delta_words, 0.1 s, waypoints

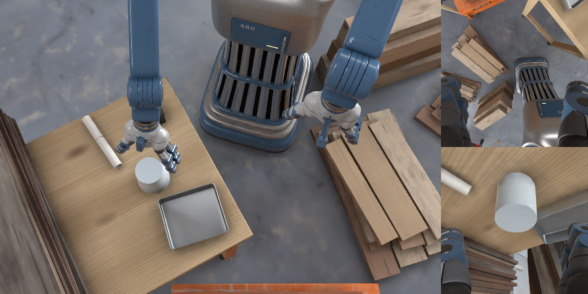R -190 1066 323, -11 92 -37, 96 0 -28, 115, tips 0 -72 116, 15 70 117, -15 70 117. L 209 869 333, 0 100 0, -96 0 29, 115, tips 0 72 116, 15 -71 117, -15 -71 117. Camera 2056, -1 95 31, 100 1 0

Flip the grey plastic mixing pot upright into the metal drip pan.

R right 1 down 8 near 3 tipnear 2 L away 1
